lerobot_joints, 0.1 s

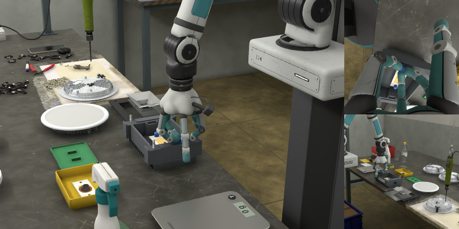R joints -1 27 132 -1 21 39, 441 4 68, 0 0 -100, 79 -62 0, 8, tips 0 -11 131, 99 -32 140, 7 10 132, -7 9 131, -99 -32 140. Torso joints 677. Camera 1080 1187 716, -42 -82 -39, -89 46 0
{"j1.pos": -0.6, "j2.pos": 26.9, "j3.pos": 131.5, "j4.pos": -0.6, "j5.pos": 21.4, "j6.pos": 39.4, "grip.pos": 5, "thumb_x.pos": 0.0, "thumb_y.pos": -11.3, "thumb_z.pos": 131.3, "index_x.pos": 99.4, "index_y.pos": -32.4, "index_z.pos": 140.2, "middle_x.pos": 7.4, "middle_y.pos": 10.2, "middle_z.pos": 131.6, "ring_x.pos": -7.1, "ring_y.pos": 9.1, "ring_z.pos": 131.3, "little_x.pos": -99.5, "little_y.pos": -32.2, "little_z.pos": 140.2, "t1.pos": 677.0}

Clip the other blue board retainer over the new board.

{"j1.pos": -0.6, "j2.pos": 26.7, "j3.pos": 131.5, "j4.pos": -0.6, "j5.pos": 21.6, "j6.pos": 39.4, "grip.pos": 0, "thumb_x.pos": 0.0, "thumb_y.pos": 5.7, "thumb_z.pos": 116.3, "index_x.pos": 98.4, "index_y.pos": -31.4, "index_z.pos": 141.2, "middle_x.pos": -2.6, "middle_y.pos": -3.8, "middle_z.pos": 117.6, "ring_x.pos": 2.9, "ring_y.pos": -2.9, "ring_z.pos": 118.3, "little_x.pos": -98.4, "little_y.pos": -32.2, "little_z.pos": 141.2, "t1.pos": 677.0}
